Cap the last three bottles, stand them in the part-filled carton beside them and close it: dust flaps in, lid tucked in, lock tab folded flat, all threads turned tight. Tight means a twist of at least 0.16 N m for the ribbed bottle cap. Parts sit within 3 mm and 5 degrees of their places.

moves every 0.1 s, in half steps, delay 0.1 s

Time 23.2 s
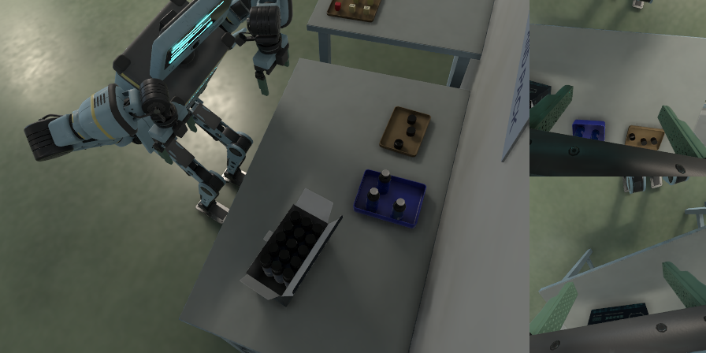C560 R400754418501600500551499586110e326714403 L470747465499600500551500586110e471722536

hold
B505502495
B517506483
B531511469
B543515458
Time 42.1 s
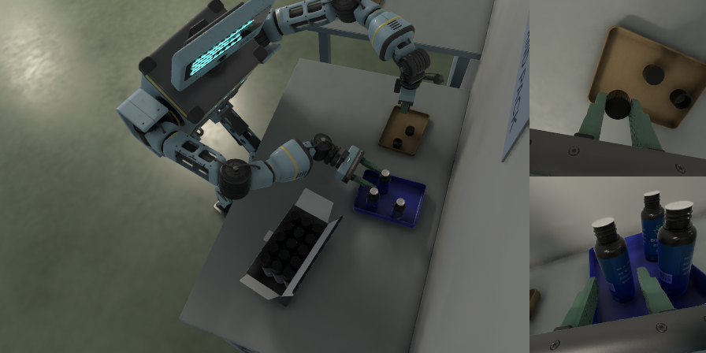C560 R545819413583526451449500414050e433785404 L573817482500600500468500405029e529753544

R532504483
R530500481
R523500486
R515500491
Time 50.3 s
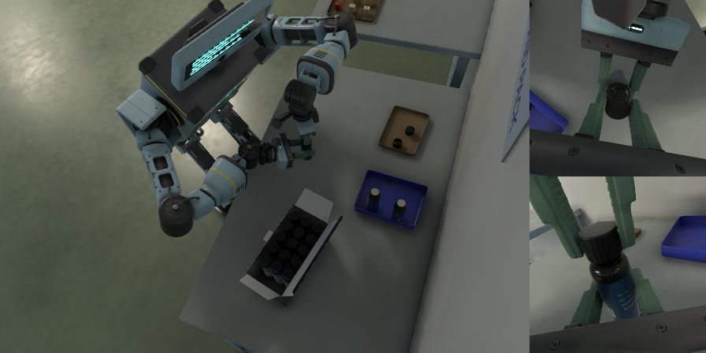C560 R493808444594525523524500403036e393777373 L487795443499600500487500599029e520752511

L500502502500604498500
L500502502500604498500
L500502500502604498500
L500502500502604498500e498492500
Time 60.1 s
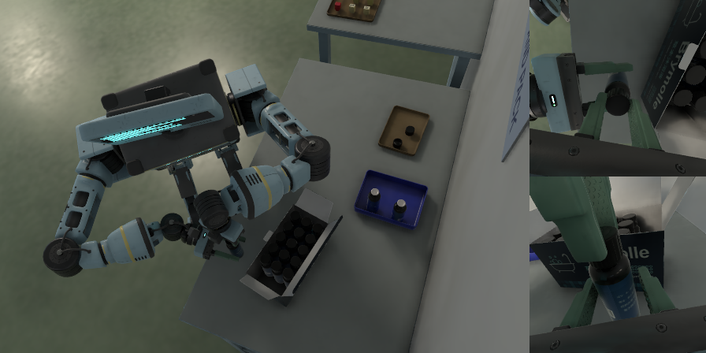C560 R436808357592526472471500404052e314777346 L430794359500600500586500449029e493755400

R494500503
R481498506
R465498511502500500500 L500496500
R450496516506502501500 L500492500
R450498516524508504500 L500484500500494500500
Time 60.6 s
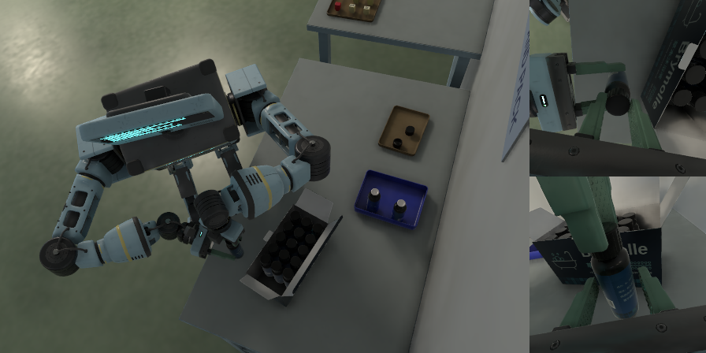C560 R432808358592526472471500404052e310777347 L430794359500600500586500449029e493755400

R461502511547516510500 L502476498500486500500
R477506506567526514500 L511468491500466500500e497460512
R488510503581536517500 L518462484500440500500e498450518
R494510503586544522500 L524456478498420500500e497456516
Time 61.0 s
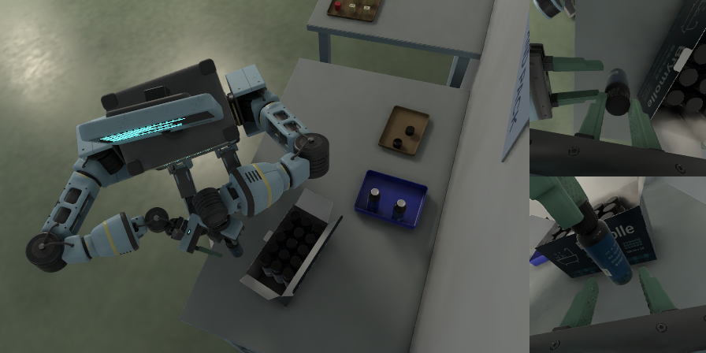C560 R423808360587541472459528413052e304771349 L431789358500600500592500461029e492751401

R494512501586554524500 L526456474498406500500e495464514
R492510501584562526500e545456496 L529454472498396500500e491466511
R492510503578568527500e549464496 L529452470498394500500e489466511
R489508505572574529500e555470497 L529452472498396500500e485464511
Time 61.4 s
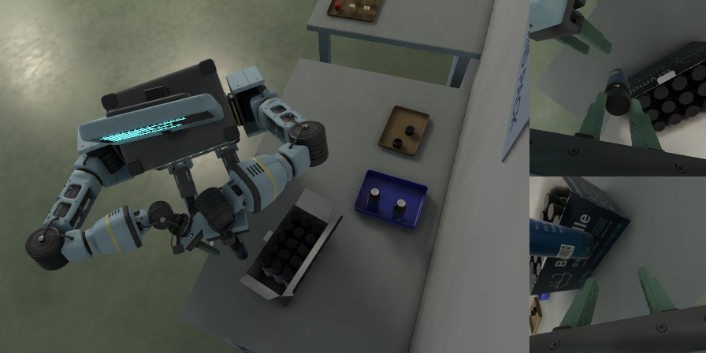C560 R422811361567571478427560468052e312761348 L437779353500600500596500529029e491742404

R489510505566580530500e558476497 L531452473498394500500e483466509
R490506503557584533500e562476500 L531458471500394502500e481472506
R488506503549588535500e566476502 L533466467498396502500e482476504
R488506505539590536500e566478506 L537480465498396500500e482484498
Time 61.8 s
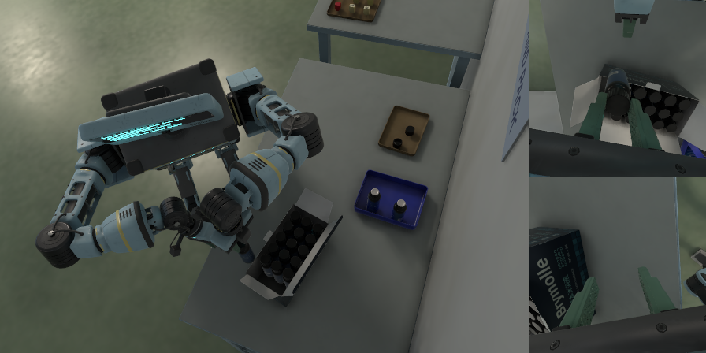C560 R419812361538592487419539543052e325755347 L444769346500600500545500589029e487735406

R488502505531588537500e566478508 L540490461498394500500e482490494
R490502503523574534500e555482509 L544498458500394500500e481498492
R494500501514552525500 L544502458500396500500e477500488
R496500502507530515500 L540506461498404500500
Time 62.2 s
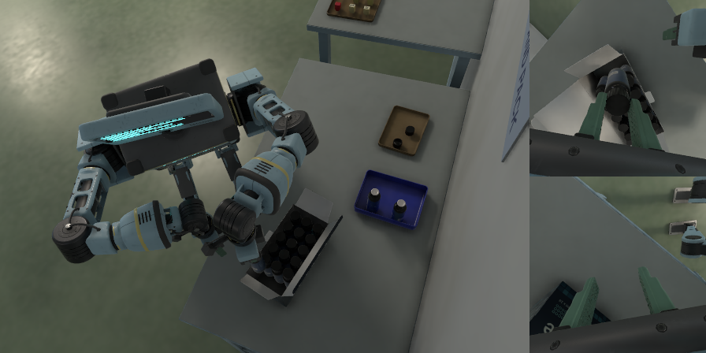C560 R417813363506600497458505591052e338751349 L453767338500600500468500595029e483733405

L531512469498422500500
R500500500500502500500 L522516478498446500500
L511516489500472500500
L502510496500490500500
